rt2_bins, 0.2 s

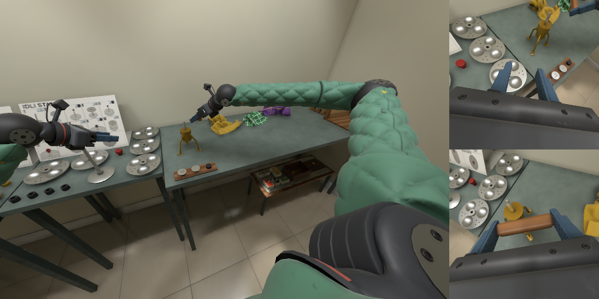R 805 -312 213, 69 36 -63, 46 -89 0, 89. L 757 62 240, 43 -72 -54, -86 -52 0, 43. Camera 135 -49 539, 68 -42 -60, -53 -85 0

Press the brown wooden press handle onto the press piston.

0 138 140 128 128 128 128 69 128 128 128 128 128 128 155
